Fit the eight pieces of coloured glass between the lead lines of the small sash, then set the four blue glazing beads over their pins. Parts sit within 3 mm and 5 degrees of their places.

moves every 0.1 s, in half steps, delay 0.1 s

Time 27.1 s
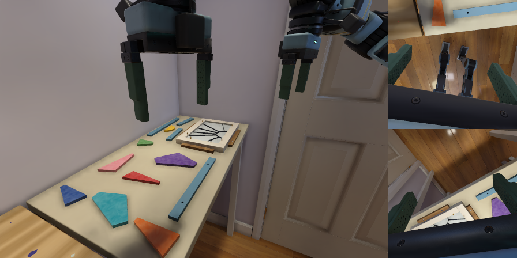C522 R562521359501600500429501429110e629487390 L493519317500600500571500570110e470482245

hold
L493500499
L481500497
L460500492
L436500489
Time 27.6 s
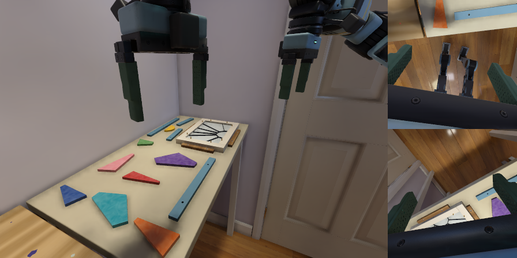C522 R562521359501600500429501429110e629487390 L488519316500600500571500570110e469483244

L424502489
L421502489
L435500490
L457500493e498502490
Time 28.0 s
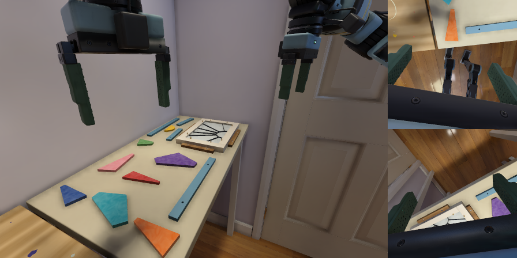C522 R562521359501600500429501429110e629487390 L473519314500600500571500570110e467487240

L475500495
hold
hold
hold
B501499503
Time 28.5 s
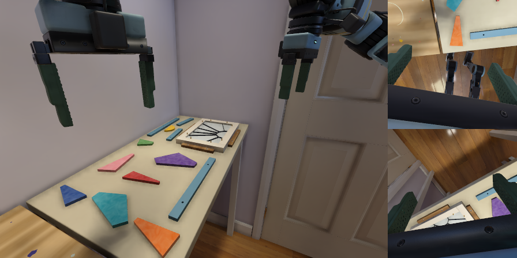C522 R562521359501600500429501429110e629487390 L470519313500600500571500570110e467487239

B504497512
B508494525
B512492538
B516490549
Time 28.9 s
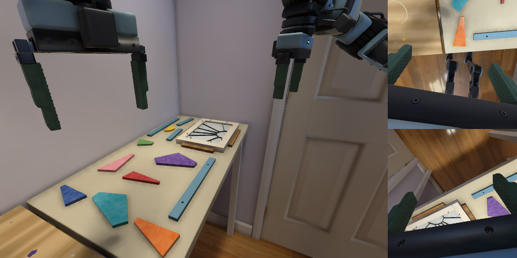C522 R554521360501600501434501425110e619487396 L466519308500600500566500575110e468487234

B520487558
B522485566
B524485572
B525485575
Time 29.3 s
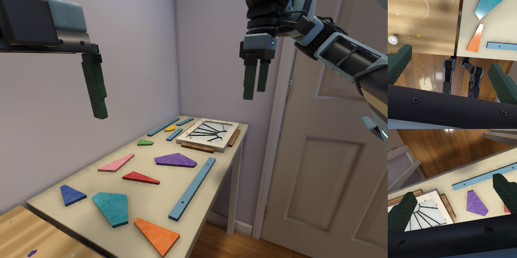C522 R533521360501600501450501413110e589487408 L456519293500600500551500586110e472487220

B526484577
B526484576
B525484574
B523485569
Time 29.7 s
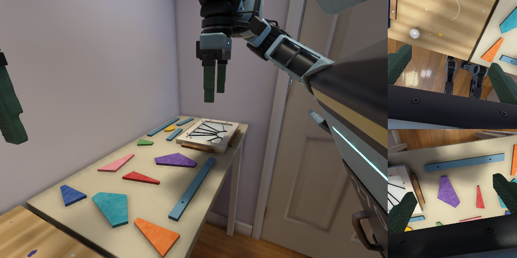C522 R507521355501600501471501404110e551487414 L448519272500600500530500595110e480487205

B520487562
B517489553
B514491543
B510493531
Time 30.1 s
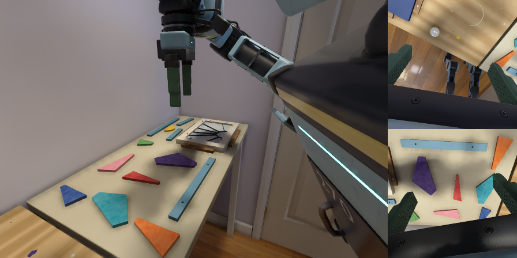C522 R490521348501600501487501401110e524487413 L445519256500600500513500599110e488487195

B506496519
hold
hold
hold
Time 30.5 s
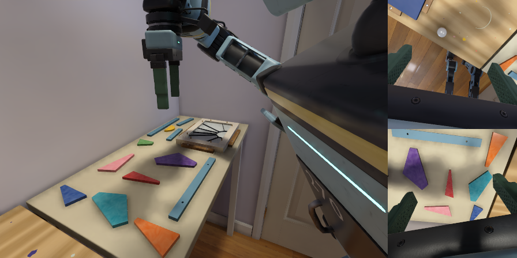C522 R487521346500600501491501400110e518487413 L445519252500600500510500599110e490487193

hold
hold
hold
hold
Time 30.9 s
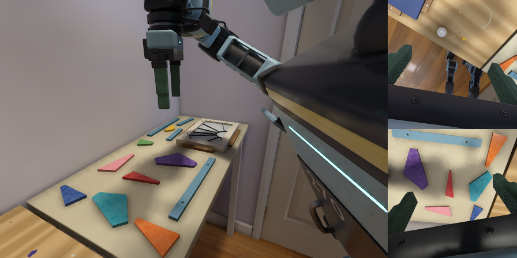C522 R487521346500600501491501400110e519487413 L445519252500600500510500599110e490487193

R499512489500504500485
R496528473500512500470
R490552450500522500500
R486570426500530500479
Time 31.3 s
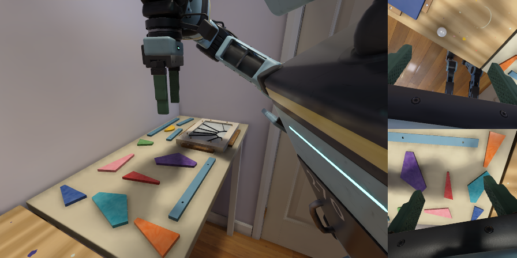C522 R486527340500600501482501402080e515487410 L445519252500600500510500599110e490487193

R480578405498540499500e444496433
R479580397497544500484
R481580407499540502500
R487580424499532502500
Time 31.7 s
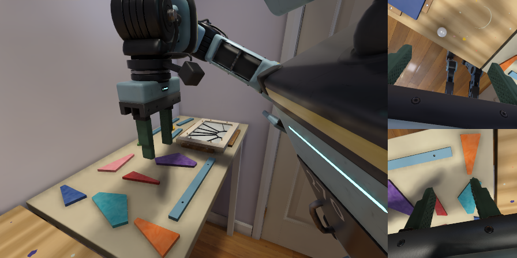C522 R481545320500600501454501411050e502488394 L445519252500600500510500599110e490487193

R493580452497522500500e466524456
R496582476497512500500e477528478
R498580490
R500574497500500500500
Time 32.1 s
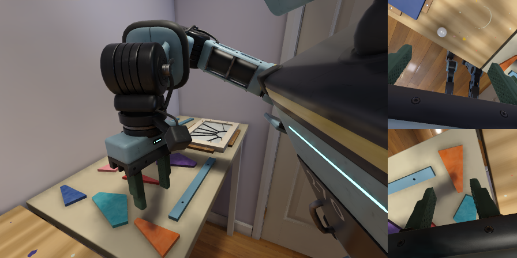C522 R480562313500600500444500417050e496494387 L445519252500600500510500599110e490487193

R500558500
R500540500
R500520500
hold
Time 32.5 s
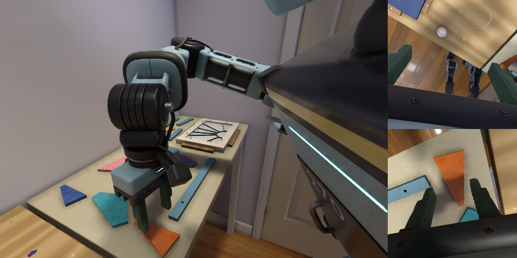C522 R480572313500600500444500417050e494499387 L445519252500600500510500599110e490487193

R500502500
hold
hold
hold
R493510502
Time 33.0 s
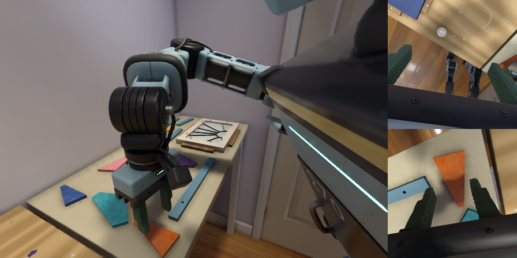C522 R480572313500600500444500417050e494500387 L445519252500600500510500599110e490487193

R486522507
R485534506499502502500
R489540504e496514499
R495536503
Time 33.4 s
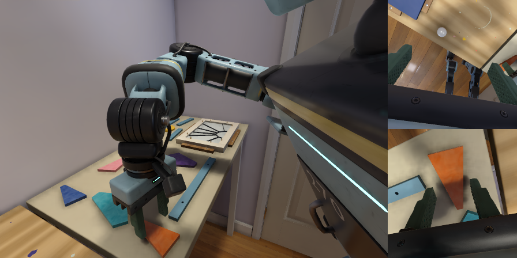C522 R477579314500600500444500417050e493503387 L445520252500600500510500599110e490487193

R497526500
R500516500
hold
R500502500
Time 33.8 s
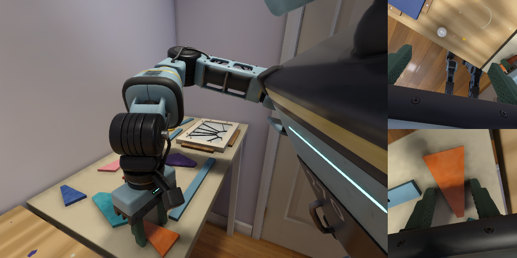C522 R477583314500600500444500417050e492505386 L445519252500600500510500599110e490487193

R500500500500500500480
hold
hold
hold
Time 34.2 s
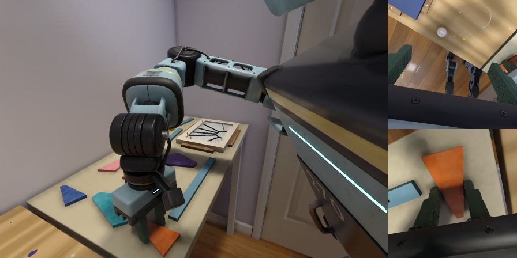C522 R477583314500600500444500417034e492505387 L445519252500600500510500599110e490487193

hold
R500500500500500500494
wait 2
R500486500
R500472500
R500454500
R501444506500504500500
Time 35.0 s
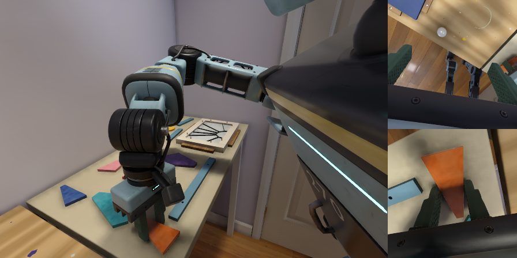C522 R477579314499600500444499417034e493502387 L445519252500600500510500599110e490487193

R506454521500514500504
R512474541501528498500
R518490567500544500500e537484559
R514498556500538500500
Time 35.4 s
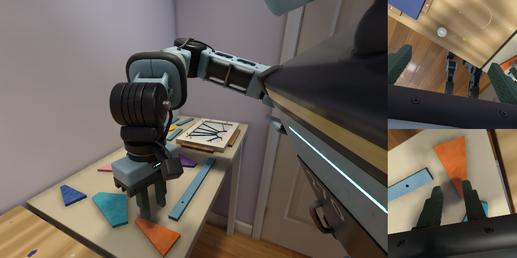C522 R479570320499600500432500427029e499498396 L445519252500600500510500599110e490487193

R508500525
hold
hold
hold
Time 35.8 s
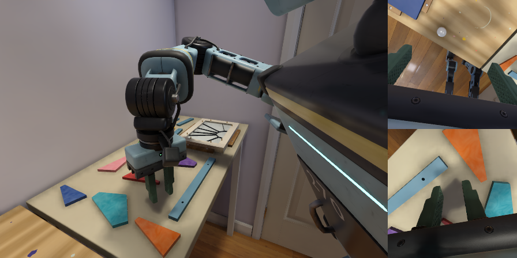C522 R480570326499600500423499436029e501497398 L445519252500600500510500599110e490487193

hold
R499502492500496500508
R500504482500488500515
R499506463500478500500
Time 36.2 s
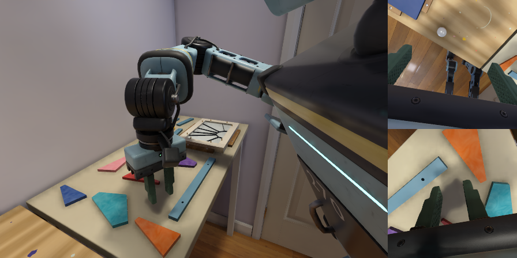C522 R480570325499600500425499434043e499498397 L445519252500600500510500599110e490487193

R498506452500472500506
R497504451500472500500
R498502459500476500500
R500502474500484500500
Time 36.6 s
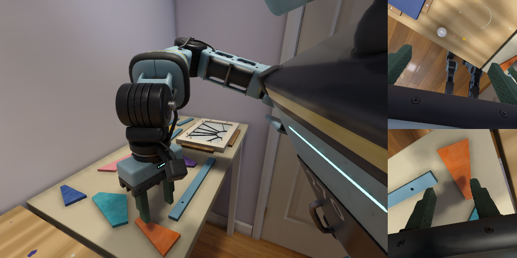C522 R480572315500600500439500421050e494499388 L445519252500600500510500599110e490487193

R500502490
R500502497
hold
hold
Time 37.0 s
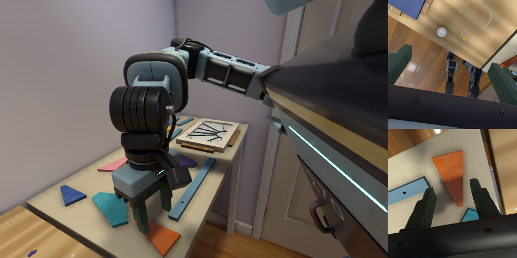C522 R480572313500600500443500418050e494500387 L445519252500600500510500599110e490487193

hold
R493510505
R488522508
R486534507e496514499
R489538507
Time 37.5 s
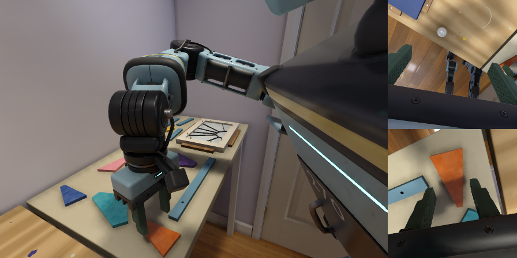C522 R478575314500600500443500418050e493502387 L445519252500600500510500599110e490487193

R495534503
R499526502
R500516500
R500506500
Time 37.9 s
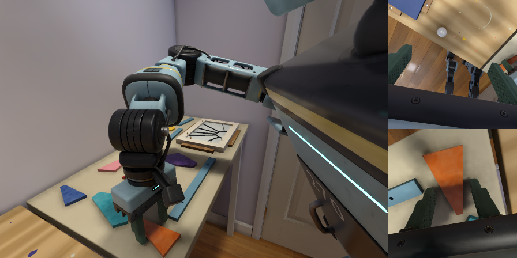C522 R477582314500600500443500418050e492505387 L445519252500600500510500599110e490487193

R500502500
R500500500501500498480
R500500500
hold
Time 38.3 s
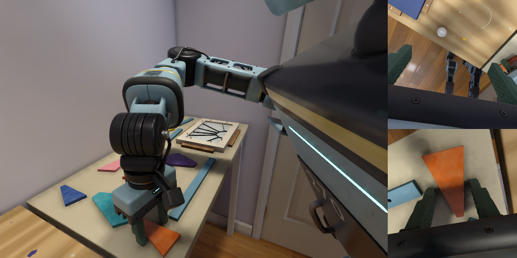C522 R477582314500600501443501418041e492505386 L445519252500600500510500599110e490487193

hold
hold
R500500500500500500495
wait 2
R500488500
R500472500
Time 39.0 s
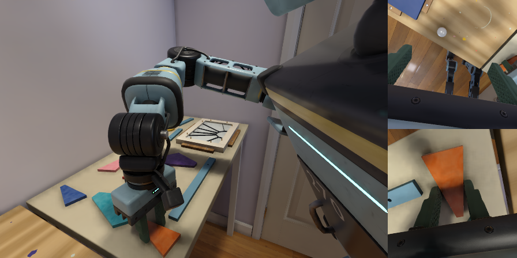C522 R477581314500600501443501418034e492505386 L445519252500600500510500599110e490487193

R500452503
R502444507500504500500
R506454521500514500500e519470521
R509474539500526500500e525478536
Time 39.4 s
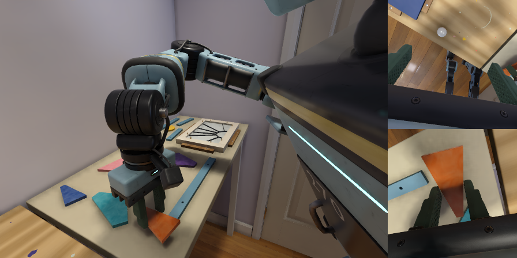C522 R478571316500600501439500421034e495499389 L445519252500600500510500599110e490487193

R517488564498542499500e535488558
R522496586500558497500e548492576
R526500600501566498500
R530502605501570498500
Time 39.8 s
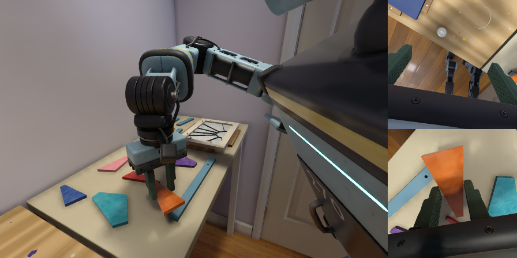C522 R482570334501600500413501450034e505497405 L445520252500600500510500599110e490487193

R530500605500570500500
R530500605501570498500e587510583
R528500604501570498500e592514574
R528498604501572498500e598536573
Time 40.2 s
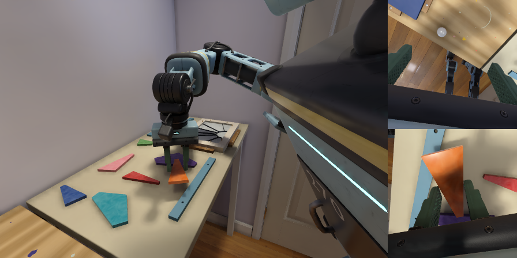C522 R489570356501600499400501501034e524500423 L445519252500600500510500599110e490487193

R530500605501572498500e601552566
R528500607501570498500e606556557
R527500605501570498500e607562547
R527498605500570500500e608554532
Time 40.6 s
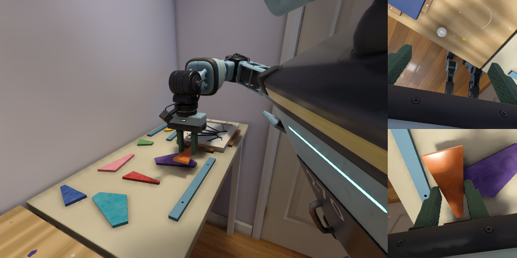C522 R496570379501600499415501552034e548513436 L445519252500600500510500599110e490487193

R528500607503570500500
R528500607503570500500
R526500607501572498500
R527500605500572500500
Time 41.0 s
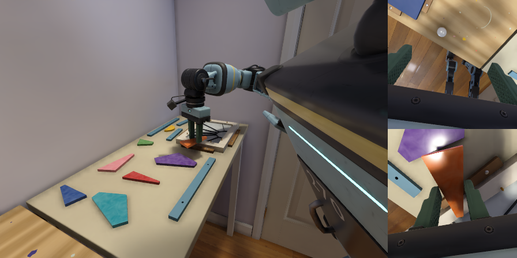C522 R502570402500600499454502589034e569523439 L445519252500600500510500599110e490487193

R528498607501570498500
R527498608501570498500
R526498607503570500500
R527500603503568500500
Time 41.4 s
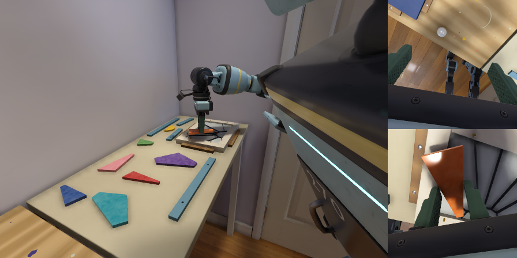C522 R508570425500600498506502600034e583529437 L445519252500600500510500599110e490487193

R523498589502558501500
R517500571500546500500
R510502545501530498500
R505504522503516500500
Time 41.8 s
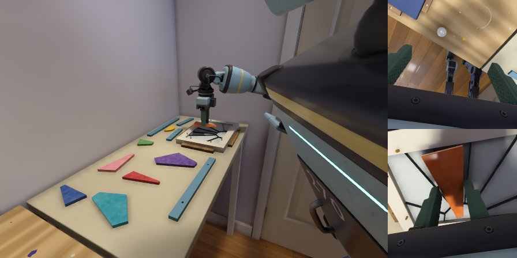C522 R513570440500600498540501592034e588531436 L445519252500600500510500599110e490487193

R501506508
R500506503
R500504500
hold
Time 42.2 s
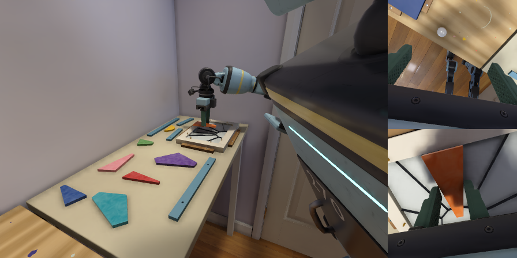C522 R513571441500600500542501591034e589531436 L445519252500600500510500599110e490487193

hold
R501508496
R502514491498500499500
R503518490
R502516491
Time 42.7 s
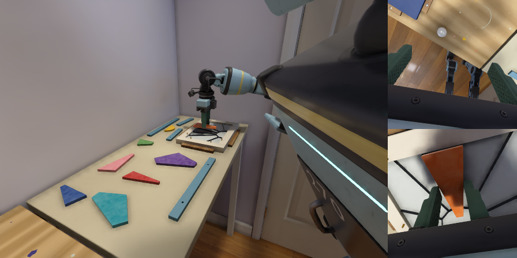C522 R513574440500600499542501591034e589531436 L445519252500600500510500599110e490487193

R501510496
hold
hold
hold
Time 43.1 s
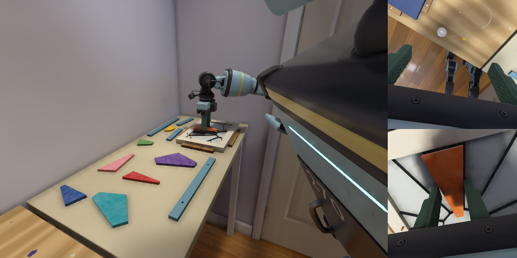C522 R513576439500600499542501591034e590531436 L445519252500600500510500599110e490487193

R500508500
R500516500
R502516501
R500512500
hold
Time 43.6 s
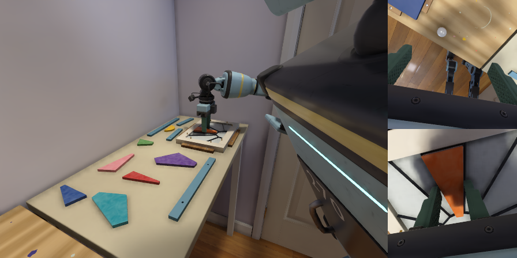C522 R513578439500600499542501591034e590531435 L445519252500600500510500599110e490487193

hold
hold
R500502500498502499510
R500502500498502499508
R500502500500500500500
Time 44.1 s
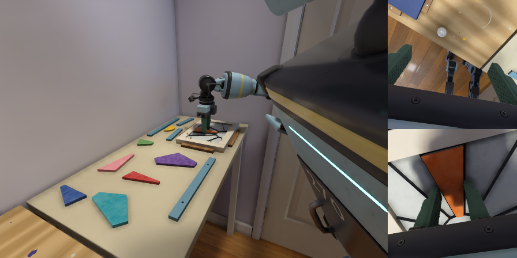C522 R513579439501600499543501590042e590531436 L445519252500600500510500599110e490487193

hold
hold
hold
R500488500
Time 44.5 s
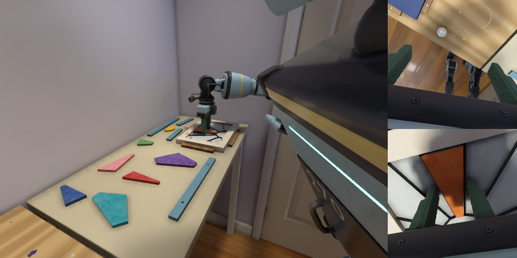C522 R513579439501600499543501590042e590531436 L445519252500600500510500599110e490487193

R500478500
R500468500
R498464496
R487474484
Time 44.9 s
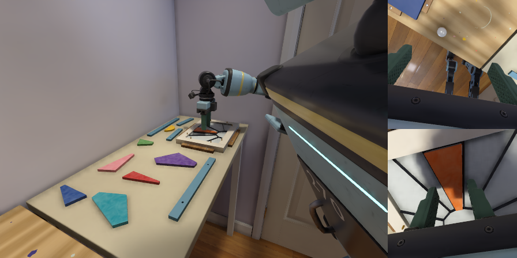C522 R513573439500600499543501590042e589530436 L445519252500600500510500599110e490487193

R476488467
R459498443500498500500
R446500421
R436500408498498499500
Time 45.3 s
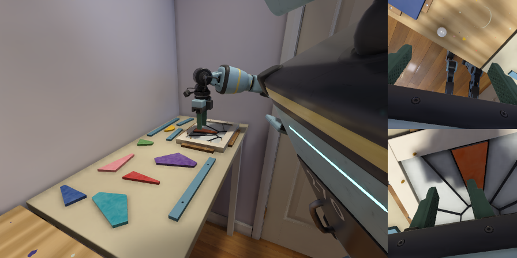C522 R505571427501600499542501591042e581527438 L445519252500600500510500599110e490487193

R430500400
R428502396499498502500
R428500396499496502500
R429500397e389466486 Le499500502
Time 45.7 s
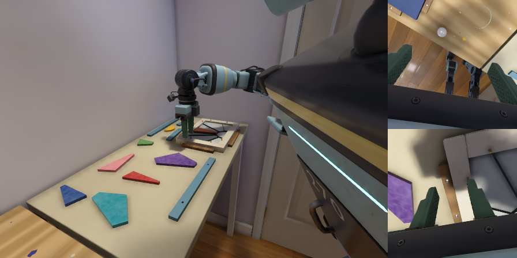C522 R490571406501600499540501592042e559520439 L445519252500600500510500599110e490487193

R429500397500498500500e385464475
R428498399e386466465
R429500397500498500500e388474457
R428500399e391476446
